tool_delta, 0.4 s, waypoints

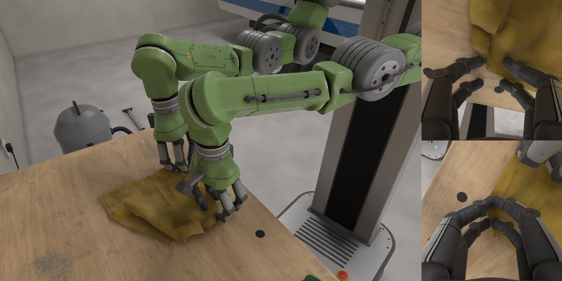R -75 446 533, 13 99 -5, -33 0 -94, 0, tips 18 -2 147, 18 7 148, -18 6 147, -18 -8 147. L 3 469 429, 5 100 6, -74 0 67, 24, tips 18 22 145, 18 -18 145, -18 -20 145, -18 20 145. Camera 1364, -1 58 82, 100 3 0

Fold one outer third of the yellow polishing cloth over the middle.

R500500500t500532478i500453463m500457466r500544466 L500502502500500500476t500473488i500536481m500536481r500464482
